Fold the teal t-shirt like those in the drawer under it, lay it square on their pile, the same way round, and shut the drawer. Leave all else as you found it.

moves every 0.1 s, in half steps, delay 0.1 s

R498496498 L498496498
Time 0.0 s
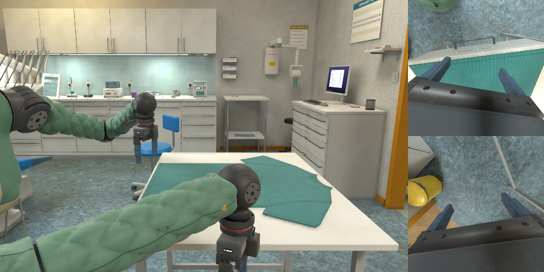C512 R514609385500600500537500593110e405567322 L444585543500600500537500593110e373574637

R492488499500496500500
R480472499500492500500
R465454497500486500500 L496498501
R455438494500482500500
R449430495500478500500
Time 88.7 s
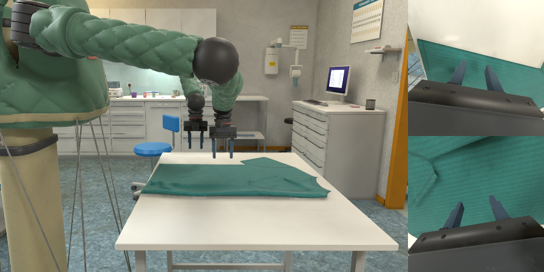C512 R516588554500599490400500502059e503494440 L495589603500599488600500498042e457474713

R423498524506500501500e500520512 L581498544
R421500531504500499496e505516524 L584498537506500499500e522488481
R426502536502500500500 L585500529e533490475
R427504542504500501500 L590502524504500499500
R432506547 L589504518504500499500
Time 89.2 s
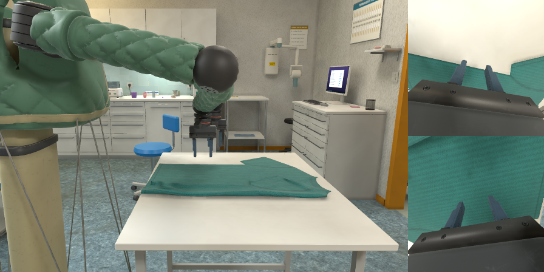C512 R495589563500600494400500502055e504500446 L519590613500600492600500498042e461471710

R434506549502500500496 L590502512506500497500
R432510551502500500500e506524558 L590506510e551506459
R434510553504500499500 L590506510504500499500e552504453
R434508553 L590506510504500499500
R432510553504500499496 L590508508504500499500
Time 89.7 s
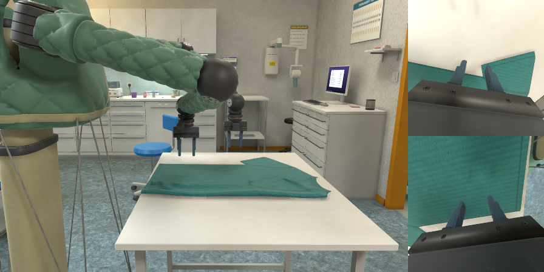C512 R478592578500600496400500502051e505508461 L545592617500600496600500498042e472472701

R435506557504500499500 L592504510504500497500e548518449
R433508555504500501500 L592504510504500497500e549518445
R434508553 L590506510504500497500e551522441
R434510551502500500497 L586508509504500499500
R447506541504500499500 L570502507504500499500
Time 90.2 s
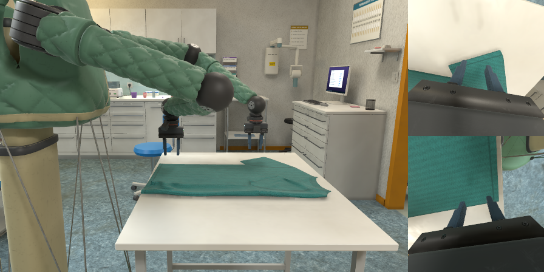C512 R460595593500600499400500502044e504516479 L570595620500600499600500497042e483475688

R464504529 L547500504
R480500513 L522498501
L506496499502500498500
hold
R498498498
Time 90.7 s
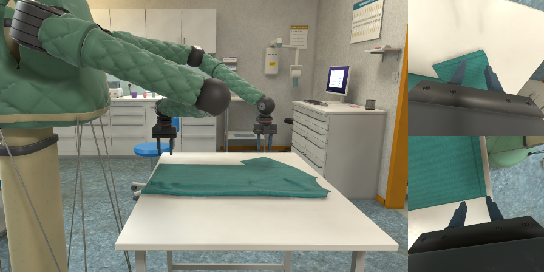C512 R456595597500600500400500502044e503518483 L577595621500600500600500497042e486477685

hold
hold
hold
R500498498 L498494498
hold
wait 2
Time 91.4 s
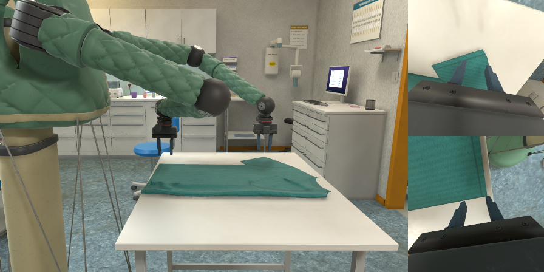C512 R456596597500600500400500502044e503518483 L577595621500600500600500497042e486477685

R498504498 L498504498
R498514498 L498512498
R498522498 L496522499500498500500
R500526500 L496528497e513526478
R500530500 L496532497e515530476
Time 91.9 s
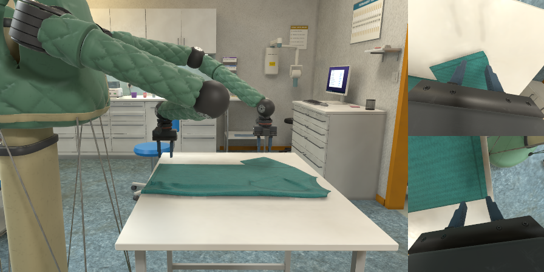C512 R456601597500600500400500502044e502521483 L577600621500600500600500498042e487479683

R498530498 L496528499e513532478
R498524498 L494524499e508528483
R498516498 L496514499e511520480
R498506498500498498500 L498506498e510518483
hold
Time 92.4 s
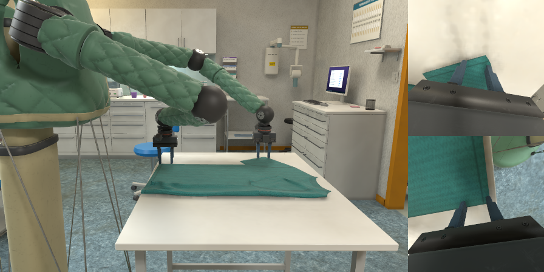C512 R456607597500600500400500502044e500524484 L576607621500600500600500498042e488482682

R500496500500500500500
hold
R498498498
R498500498 L498498498
R498502498 L498500498
